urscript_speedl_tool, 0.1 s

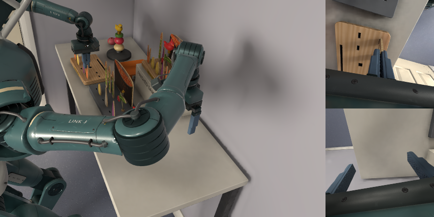R 102 544 655, 0 100 0, -56 0 83, 110. L -281 690 1154, -1 100 0, -87 -1 -50, 3. Base. Camera 783, 6 62 78, 100 -10 0

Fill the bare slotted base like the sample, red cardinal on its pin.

speedl(in_tool([0.000, 0.000, 0.000, 0.00, 0.00, 0.00]), a=5) # right
rq_move(0) # right
speedl(in_tool([0.000, 0.000, 0.000, -0.01, -0.02, 0.00]), a=5) # left
rq_move(212) # left
set_base([0.000, 0.000, 0.00])
